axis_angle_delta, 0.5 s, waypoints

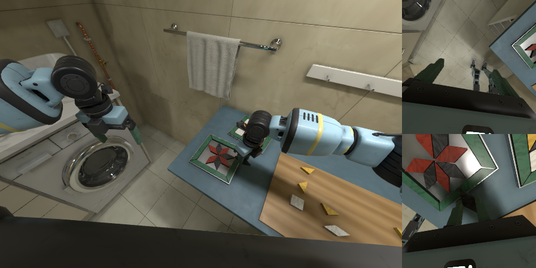R 487 -159 845, 0 1 -100, 59 -81 -1, 29. L 432 286 1011, 0 0 -100, 0 -100 0, 110. Base. Camera 171 5 1353, 66 4 -75, 7 -100 0

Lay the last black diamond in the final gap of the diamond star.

right position: 3.9 11.0 -0.4; rotation: 0.00 -0.02 1.00 19.9; gripper: 2.3
left position: 0.0 0.0 0.0; rotation: -0.75 0.66 0.01 0.1
base: 0.0 0.0 0.0
